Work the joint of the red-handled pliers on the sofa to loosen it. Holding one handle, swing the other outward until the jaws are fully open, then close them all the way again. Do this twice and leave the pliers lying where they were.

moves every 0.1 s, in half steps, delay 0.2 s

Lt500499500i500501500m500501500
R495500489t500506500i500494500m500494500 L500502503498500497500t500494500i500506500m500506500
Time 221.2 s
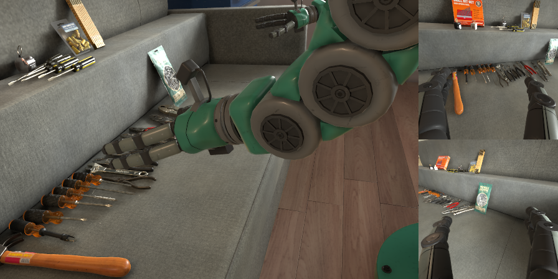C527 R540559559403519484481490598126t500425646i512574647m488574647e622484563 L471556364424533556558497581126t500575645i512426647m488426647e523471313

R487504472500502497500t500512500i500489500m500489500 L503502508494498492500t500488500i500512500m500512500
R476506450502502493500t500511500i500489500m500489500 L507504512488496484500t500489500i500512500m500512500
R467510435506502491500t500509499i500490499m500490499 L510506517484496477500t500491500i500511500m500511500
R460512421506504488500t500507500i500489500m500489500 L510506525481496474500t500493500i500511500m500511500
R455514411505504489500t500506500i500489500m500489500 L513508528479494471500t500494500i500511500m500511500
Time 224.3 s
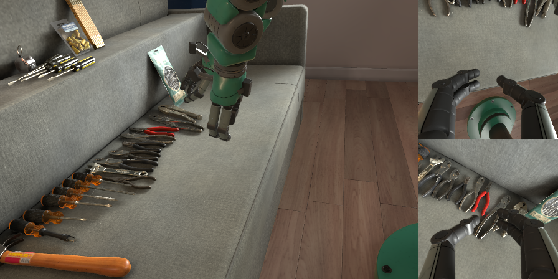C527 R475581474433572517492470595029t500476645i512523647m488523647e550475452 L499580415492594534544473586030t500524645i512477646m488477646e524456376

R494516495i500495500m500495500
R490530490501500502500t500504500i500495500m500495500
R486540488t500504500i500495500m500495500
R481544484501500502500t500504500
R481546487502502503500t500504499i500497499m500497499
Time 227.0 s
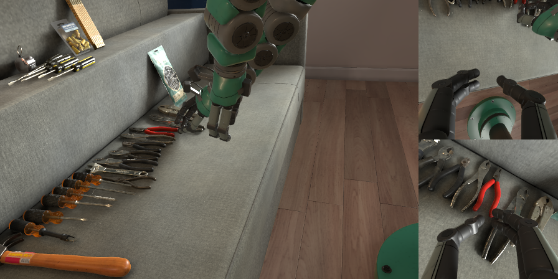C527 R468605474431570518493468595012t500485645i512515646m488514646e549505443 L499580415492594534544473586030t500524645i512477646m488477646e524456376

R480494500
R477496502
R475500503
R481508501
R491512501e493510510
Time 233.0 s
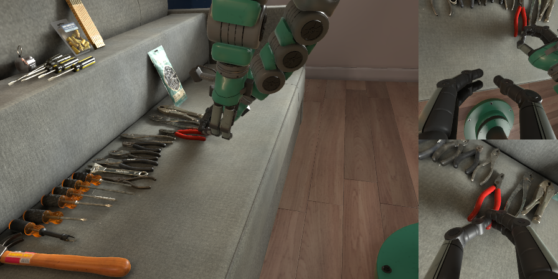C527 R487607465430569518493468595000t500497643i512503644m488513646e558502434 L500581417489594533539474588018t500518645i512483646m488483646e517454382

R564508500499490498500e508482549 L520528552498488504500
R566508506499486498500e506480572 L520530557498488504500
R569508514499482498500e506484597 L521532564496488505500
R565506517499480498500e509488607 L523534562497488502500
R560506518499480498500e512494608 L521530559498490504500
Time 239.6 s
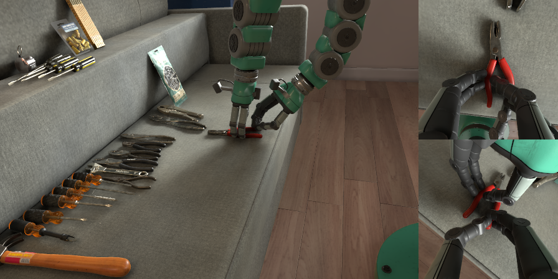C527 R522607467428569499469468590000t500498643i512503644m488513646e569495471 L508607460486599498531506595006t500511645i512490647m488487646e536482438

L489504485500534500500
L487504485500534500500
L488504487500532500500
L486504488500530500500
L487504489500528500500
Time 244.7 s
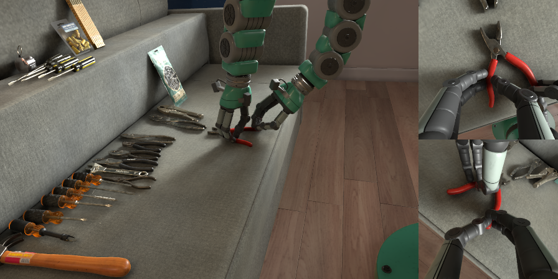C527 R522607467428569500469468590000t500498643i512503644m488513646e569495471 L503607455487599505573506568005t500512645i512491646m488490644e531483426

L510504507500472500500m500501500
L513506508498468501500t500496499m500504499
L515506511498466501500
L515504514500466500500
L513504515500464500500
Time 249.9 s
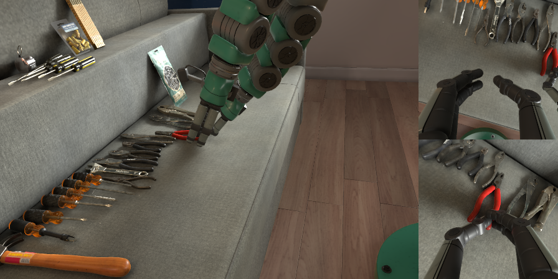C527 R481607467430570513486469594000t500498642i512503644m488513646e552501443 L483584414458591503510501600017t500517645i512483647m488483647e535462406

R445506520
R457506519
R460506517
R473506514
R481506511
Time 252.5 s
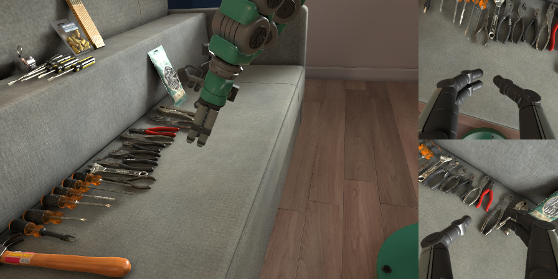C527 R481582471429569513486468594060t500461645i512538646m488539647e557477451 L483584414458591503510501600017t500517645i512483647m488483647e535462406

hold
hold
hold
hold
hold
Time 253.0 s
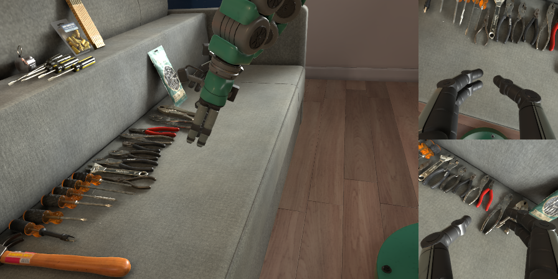C527 R482582471429569513486468594060t500461645i512538646m488538647e558477451 L483584414458591503509501600017t500517645i512483647m488483647e535462406

hold
hold
hold
hold
hold
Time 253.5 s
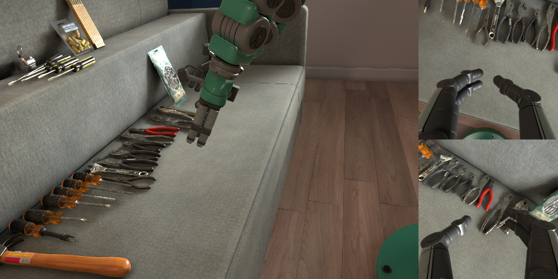C527 R482582471429569513486468594060t500461645i512538646m488538647e557477451 L483584414458591503509501600017t500517645i512483647m488483647e535462406

done
